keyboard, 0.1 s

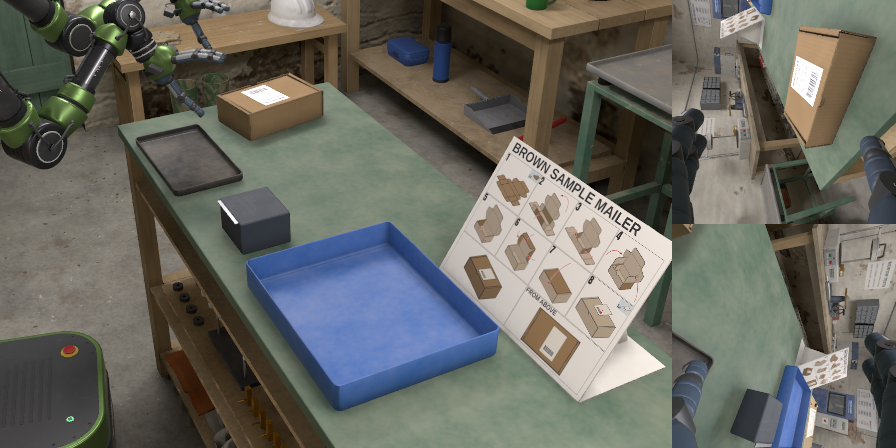R -292 818 1862, 91 39 -12, 39 -92 -5, 126, tips 0 -75 145, 12 74 146, -12 74 146. L -318 836 2253, 71 34 -62, -26 94 22, 126, tips 0 75 146, 12 -74 147, -12 -74 147. Base. Camera 1878, 0 54 84, 100 0 0

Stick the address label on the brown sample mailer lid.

R> a1
